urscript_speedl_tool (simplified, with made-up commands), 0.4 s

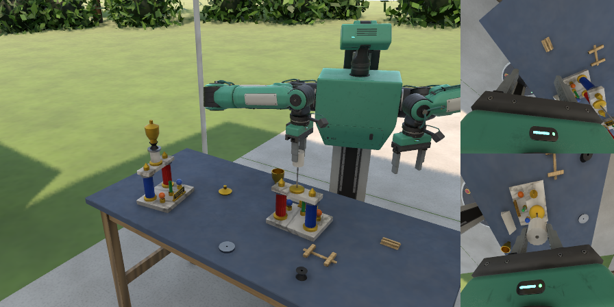R 218 577 1230, 0 100 0, -61 -1 -79, 39. L 564 597 1158, 0 100 0, -97 0 -24, 78. Base. Camera 869, -1 42 91, 100 3 0

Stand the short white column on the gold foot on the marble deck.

right: speedl(in_tool([0.000, 0.000, 0.039, 0.00, 0.00, 0.00]), a=5)
right: rq_move(255)
left: speedl(in_tool([0.000, 0.000, 0.000, 0.00, 0.00, 0.00]), a=5)
left: rq_move(75)
set_base([0.000, 0.000, 0.000])
